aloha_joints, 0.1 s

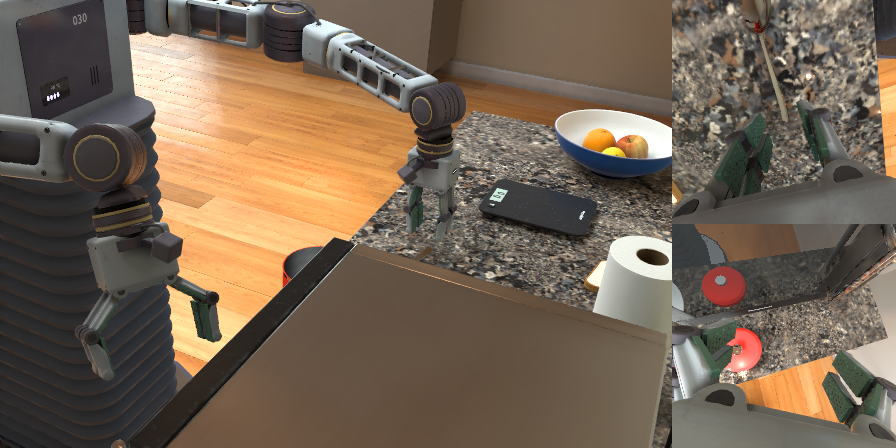R joints 120 64 -121 92 -101 70 -120, 682 -478 193, 40 -23 -89, -50 -86 -1, 112. L joints 88 16 -94 41 91 -83 -68, 776 181 64, 4 1 -100, -100 6 -4, 45. Torso joints 386. Camera 1134 -982 753, -37 78 -50, 89 45 4
[1.529, 0.280, -1.643, 0.723, 1.583, -1.446, -1.181, 0.40, 2.086, 1.109, -2.108, 1.599, -1.757, 1.227, -2.103, 1.00, 0.386]

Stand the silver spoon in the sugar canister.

[1.529, 0.282, -1.645, 0.731, 1.580, -1.442, -1.176, 0.40, 2.087, 1.109, -2.108, 1.599, -1.757, 1.227, -2.103, 1.00, 0.386]
